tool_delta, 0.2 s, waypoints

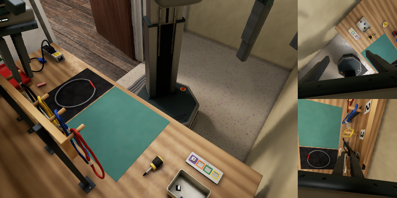R -340 341 378, -11 99 -13, -63 -17 -75, 18. L 262 245 350, 0 100 0, -96 0 -28, 128. Camera 724, -1 76 65, 100 1 0

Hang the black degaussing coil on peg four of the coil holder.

R500451474500500500500 L500499500500500500500
